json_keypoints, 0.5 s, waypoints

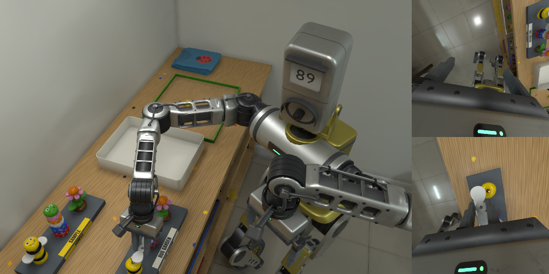R 542 -107 142, 22 14 -97, 53 -85 0, 24. L 359 186 400, 0 0 -100, 0 -100 0, 110. Base. Camera 707 410 1069, -44 -58 -69, -80 61 1
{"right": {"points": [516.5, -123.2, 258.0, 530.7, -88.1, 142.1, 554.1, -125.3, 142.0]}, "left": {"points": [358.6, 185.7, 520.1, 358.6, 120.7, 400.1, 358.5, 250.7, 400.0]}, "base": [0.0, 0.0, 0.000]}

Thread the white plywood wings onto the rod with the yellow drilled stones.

{"right": {"points": [540.0, -127.3, 254.7, 556.3, -95.6, 138.7, 575.5, -126.1, 138.6]}, "left": {"points": [358.6, 185.8, 520.0, 358.6, 120.8, 400.1, 358.6, 250.8, 400.0]}}
